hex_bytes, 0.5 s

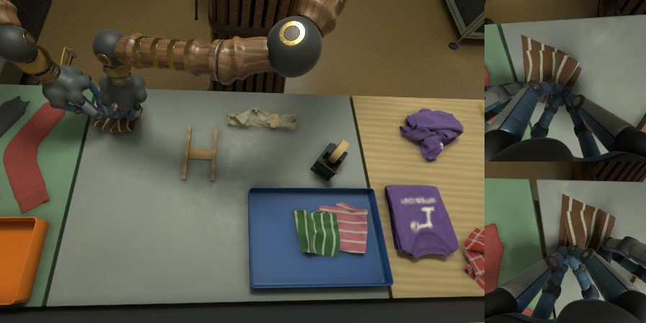R -429 755 468, 20 98 1, 69 -14 -71, 3, tips 0 -5 182, 10 3 181, 0 17 175, -5 6 182. L -322 755 470, -19 98 1, 70 13 71, 0, tips 0 2 180, 15 -4 176, 3 -13 172, -9 -7 181. Base. Camera 800, 6 93 37, 100 -7 0

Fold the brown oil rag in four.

7DC7E18E680A7EC7FFFFF8008008008008008008008008008008008007D481E8E38017E6805FFF800800800800800800800800800800800800800800800
